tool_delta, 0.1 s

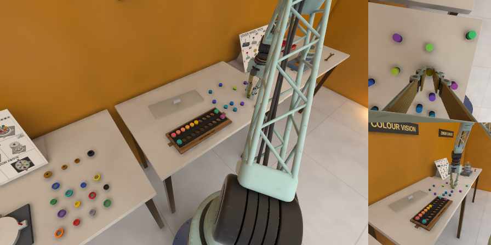R 453 752 911, 0 100 0, 58 0 -81, 24. Camera 1645, 0 76 65, 100 0 0

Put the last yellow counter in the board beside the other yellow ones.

R500500498500500500476
